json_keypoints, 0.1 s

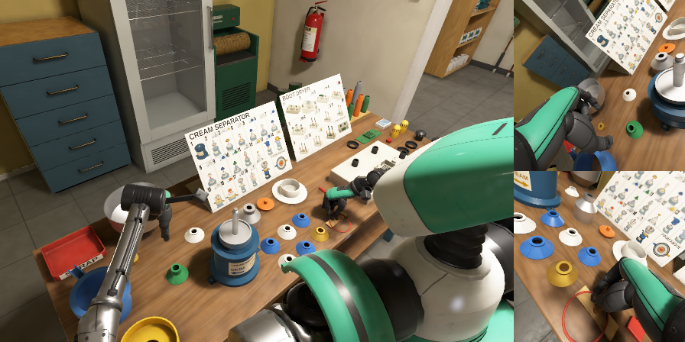R 518 -168 753, -15 15 -98, 71 71 0, 0, tips 15 37 125, 17 51 125, 6 44 70, -10 40 62, -21 39 57. L 459 394 981, 0 0 -100, -99 14 0, 36, tips 15 -11 125, 15 -82 125, 6 -43 74, -10 -40 66, -22 -39 60. Camera -80 401 1586, 70 -31 -64, -36 -93 6
{"right": {"points": [536.6, -185.4, 870.7, 511.4, -174.6, 753.4, 525.5, -160.5, 753.4], "thumb": [15.2, 37.0, 125.1], "index": [16.7, 50.9, 125.3], "middle": [5.9, 43.6, 70.1], "ring": [-9.8, 40.0, 62.4], "little": [-21.0, 39.3, 56.8]}, "left": {"points": [459.1, 394.5, 1100.5, 431.5, 398.2, 980.5, 487.2, 390.2, 980.6], "thumb": [15.0, -11.5, 124.5], "index": [15.5, -82.1, 125.2], "middle": [6.1, -43.5, 74.1], "ring": [-9.7, -40.0, 66.3], "little": [-21.6, -38.8, 60.0]}}

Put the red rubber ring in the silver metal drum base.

{"right": {"points": [548.0, -183.0, 871.0, 516.9, -173.8, 755.0, 531.0, -159.7, 754.1], "thumb": [16.0, 43.2, 123.3], "index": [16.7, 49.6, 124.6], "middle": [5.9, 43.6, 68.9], "ring": [-9.8, 40.5, 61.5], "little": [-20.5, 40.2, 55.8]}, "left": {"points": [459.2, 394.4, 1100.4, 431.3, 398.1, 980.3, 487.6, 390.1, 980.5], "thumb": [15.1, -11.4, 124.5], "index": [15.5, -82.4, 125.2], "middle": [6.1, -43.5, 74.2], "ring": [-9.7, -40.0, 66.4], "little": [-21.4, -38.8, 60.0]}}
